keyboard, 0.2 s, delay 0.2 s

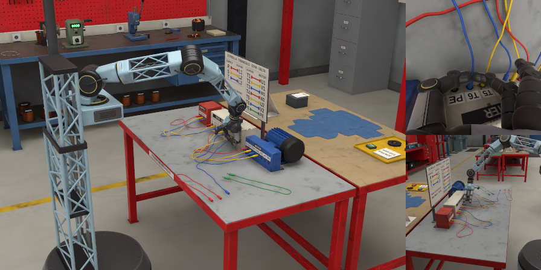R 159 1173 2798, -11 94 34, -53 -34 78, 0, tips 0 -14 159, 30 97 175, 0 7 160, -30 98 175. Camera 1222, 0 38 93, 100 0 0

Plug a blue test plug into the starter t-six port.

> z23 thumb 0 -2 0 index 0 8 -6 middle 0 1 0 ring 0 1 -1
